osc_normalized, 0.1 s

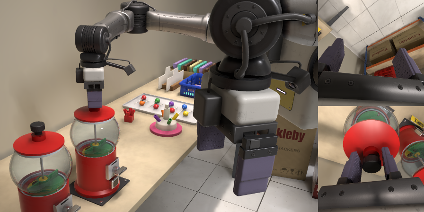R 516 -193 289, 0 0 -100, 13 99 0, 40. L 423 398 426, 0 0 -100, 0 100 0, 94. Base. Camera 628 731 649, -29 -88 -38, -95 30 4

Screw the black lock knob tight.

[-0.004, 0.003, -0.002, -0.001, 0.000, 0.060, 0.48, 0.000, 0.000, 0.000, 0.000, 0.000, 0.000, -1.00, 0.000, 0.000, 0.000]
